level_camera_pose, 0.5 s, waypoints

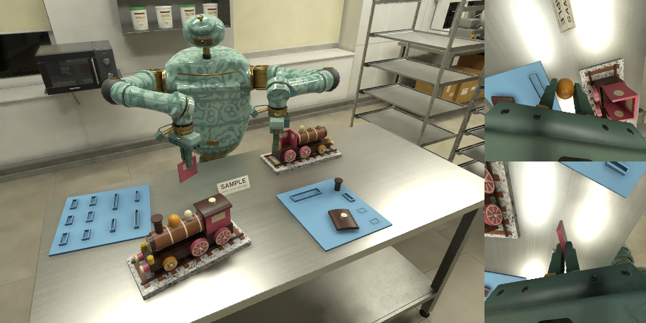R -198 561 918, 0 100 -1, -78 0 62, 5. L 116 549 1018, 0 100 -1, 10 1 100, 31. Base. Camera 719, -1 52 85, 100 1 0
R450640479500600499422500562005 L529637504500600499510501600031 B500500500

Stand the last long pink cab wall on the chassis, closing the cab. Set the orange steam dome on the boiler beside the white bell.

R471636494500600500459500591000 L522631515501600501510499599027
